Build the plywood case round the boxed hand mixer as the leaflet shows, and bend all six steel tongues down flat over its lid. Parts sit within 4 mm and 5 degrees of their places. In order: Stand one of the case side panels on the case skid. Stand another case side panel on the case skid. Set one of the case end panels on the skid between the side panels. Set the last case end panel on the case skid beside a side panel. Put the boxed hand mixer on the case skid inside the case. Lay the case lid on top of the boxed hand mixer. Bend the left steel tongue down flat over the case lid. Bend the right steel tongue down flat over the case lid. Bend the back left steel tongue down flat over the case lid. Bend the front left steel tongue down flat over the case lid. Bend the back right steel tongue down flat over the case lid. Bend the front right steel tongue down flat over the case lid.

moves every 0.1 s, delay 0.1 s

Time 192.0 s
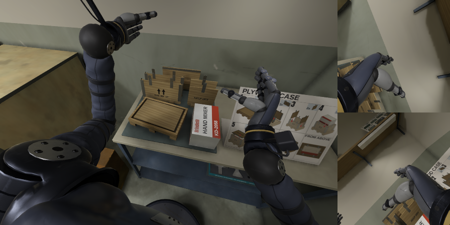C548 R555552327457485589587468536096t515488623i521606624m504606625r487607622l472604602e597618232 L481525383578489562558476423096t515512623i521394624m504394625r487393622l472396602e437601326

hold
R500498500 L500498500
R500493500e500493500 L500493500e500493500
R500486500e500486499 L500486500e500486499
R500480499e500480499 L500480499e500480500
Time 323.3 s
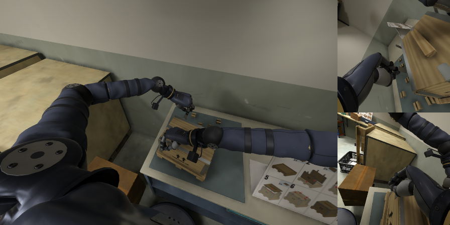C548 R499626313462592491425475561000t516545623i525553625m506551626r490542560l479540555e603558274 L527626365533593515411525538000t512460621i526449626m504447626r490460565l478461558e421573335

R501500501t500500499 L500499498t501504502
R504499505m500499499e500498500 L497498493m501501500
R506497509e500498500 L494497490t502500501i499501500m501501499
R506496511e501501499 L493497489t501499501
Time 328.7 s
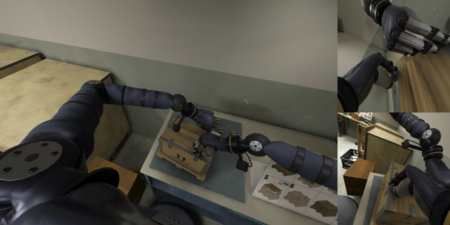C548 R533628309462592492425474561000t516544622i524553626m506549624r490542560l479540555e626569248 L550629339534593516411526539000t514462621i524452625m505449625r490457557l479459551e436573341

Lt504470486i496513494m499515490r500500502
Rt500501499 Lt505469483i495515492m499515489r499500499l500500499
R503511502 L500509504t504479490i499511495m499510494r499499497l500499498
R504509502499501499500t501500500 L501506505t503483491i503510495m498507495r500500498
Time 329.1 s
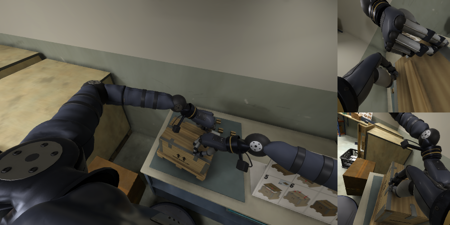C548 R533628309462592493425474560000t516544622i524553626m505550624r490542560l479540555e626569248 L550629339534593515412526539000t514456620i520451625m507453624r490458558l478459553e436573341

R505503502500503499500t501496501i500501500m500504503r500500502l500500502 L499502502499498501500t501493496i501502499m497502498r500501502l501500501
R506493502501505499500t500490501i500505500m500509502r500498503 L497492504498496500500t499507501i500492502m498491502r501503504l501503504
R506477502502509498500t500481501i501513500m500516501r500498504l500500503e506463499 L495475506498494498500t499523503i502480503m500480503r500501505l500501504
R505462501504512498500t500491501i500506500m501508500r500499503e506445500 L493461505497491497500t499517504i501486502m501485504l501502504
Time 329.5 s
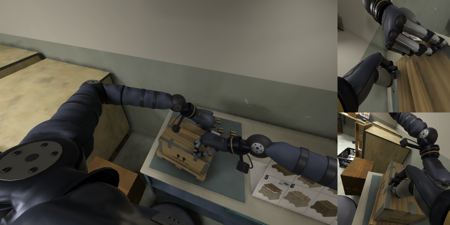C548 R534626308463593496428474564003t516538623i524556625m505556625r490540563l478540556e627560246 L548626339533593515410527535000t515457619i525448625m504448624r490460560l479460555e432571340

R504456499505512498500t500488501i500511500m501511500r500500502e507456491 L492458503497490497500t499518502i501482501m501484501r500500502
R504457498505512498500t500490500i499511500m500511500r500500502l500499501e508481483 L492459503497491497500t500511501i499488499m501488500r500500502l501501503
R508459501505514498500t499492500i500509500m500508500r500500501 L492459505497491497500t500506501i499494499m501493499r500500502
R513459504505516498500t499494500i500507500m500506500 L489458509496489497500t501505501i499496499m500495499r500500502
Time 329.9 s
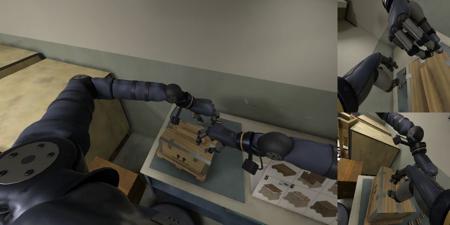C548 R537608309467594510440471574032t516523624i524570626m506571625r490540566l478540558e631550240 L545608341536592515408532521037t514479622i526427627m505428626r490459564l479462558e426565339

R521463508506516498500i500503500l501500501 L482462514496488496500i499498500m500498500r500500502
R529473511507516497500t499499501 L472473518496488496500t501501501
R537485514507517497500 L464484523496488496500t500500501e466488483
R544494517506517497500 L459494527496488496500m501500500
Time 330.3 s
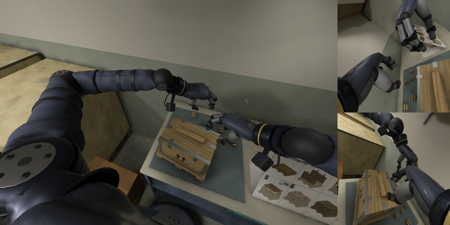C548 R547594314474593526458465584040t515519624i524574626m506574625r490540566l479539559e634551230 L535594347538591517408538502042t515482624i524425626m506425626r490459566l479461559e413560334

R549501519506517497500 L456499530495487496500i500501499
R550505520507517497500 L455501531495487496500t500499500i499501499m501501499
R545510517507516498500e502514485 L455503531496488496500m500501499
R538515514506514498500e500516490 L456506530496488496500
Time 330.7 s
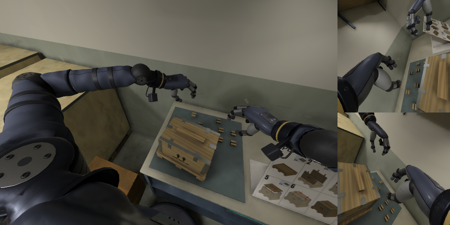C548 R568594322486591540479458588040t515520625i524574626m506574625r490540566l479539559e635556222 L516592360541590518412544482041t515481624i524426625m507425625r490459566l479461559e398557322

R527516511504511498500 L460510527496489497500
R518514507503508498500 L465515524497490497500
R509509504502505499500 L474516518497492498500
R504504502 L483513511498494499500
